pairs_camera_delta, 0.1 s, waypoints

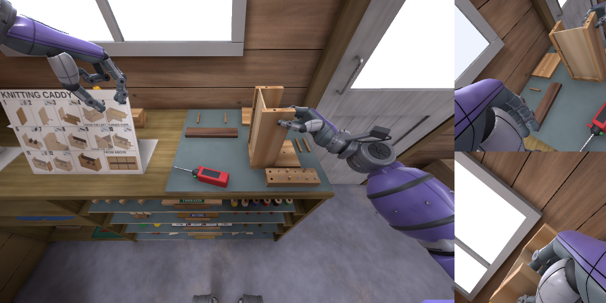R 151 -89 419, -100 -4 4, 5 -81 58, 11, tips 16 33 123, 25 60 126, 6 59 126, -10 43 55. L -242 -104 310, 0 66 75, -58 61 -54, 24, tips 15 -27 124, 24 -66 125, 7 -67 125, -10 -40 66. Base. Head 0 49. Camera 501, 0 -66 -75

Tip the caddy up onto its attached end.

R: position x=-1 y=+0 z=-1 rotation rx=+0.2 ry=+0.0 rz=-0.1 grip=+1 thumb thumb_x=-1 thumb_y=-2 thumb_z=+0 index index_x=+0 index_y=+0 index_z=+0 middle middle_x=+0 middle_y=+0 middle_z=+0 ring ring_x=+0 ring_y=+0 ring_z=+0 | L: position x=+1 y=+0 z=+0 grip=+1 thumb thumb_x=+0 thumb_y=+1 thumb_z=+0 index index_x=+0 index_y=+0 index_z=+0 middle middle_x=+0 middle_y=+0 middle_z=+1 ring ring_x=+0 ring_y=+0 ring_z=+0 | base forward=+0 left=+0 turn_left=+0.0 | head pan=-0.2 tilt=-0.2
